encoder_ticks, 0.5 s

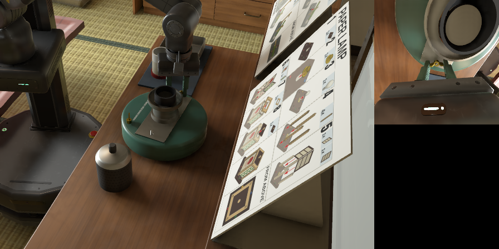R joints -71 52 60 0 68 -116, 325 570 83, 0 0 -100, 11 -99 0, 33. Torso joints 364. Camera 1293 582 849, -74 2 -68, -2 100 5
1241,2641,2728,2049,2825,734,33,364

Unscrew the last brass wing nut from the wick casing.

1241,2641,2728,2048,2825,600,48,364
